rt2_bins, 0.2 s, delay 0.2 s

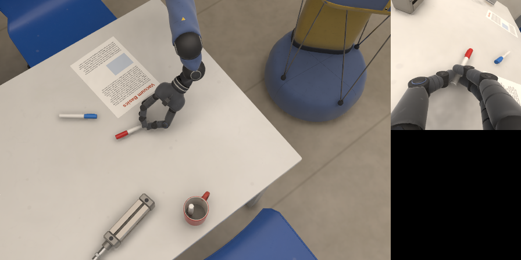R 734 -780 30, 53 -54 -65, -49 -82 29, 1, tips 0 -13 175, 15 2 174, -15 19 179. Camera 1332 -573 1421, -39 -2 -92, -13 99 3

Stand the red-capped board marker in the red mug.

0 138 137 159 148 113 108 255 128 128 128 128 128 128 128 128 128
